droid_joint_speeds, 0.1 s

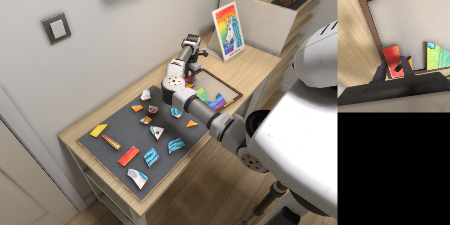R joints -2 91 91 71 89 89 30, 764 -341 34, 0 1 -100, -99 15 0, 37. Torso joints 530. Base. Camera 188 458 842, 45 -49 -74, -74 -67 0

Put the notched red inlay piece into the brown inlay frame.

[0.02, -0.01, 0.02, -0.06, -0.01, 0.02, 0.00, 0.76, 0.000, 0.000, 0.000, 0.00]
